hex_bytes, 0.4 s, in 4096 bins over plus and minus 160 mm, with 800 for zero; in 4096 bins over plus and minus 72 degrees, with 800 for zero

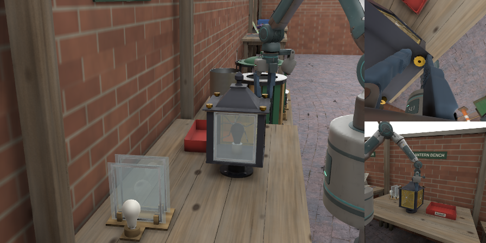R 349 379 1622, -1 100 0, 98 1 19, 32. Base. Camera 684, 0 29 96, 100 1 0

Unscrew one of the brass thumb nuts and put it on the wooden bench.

79B80C7FC7FC805B9DA3B800800800
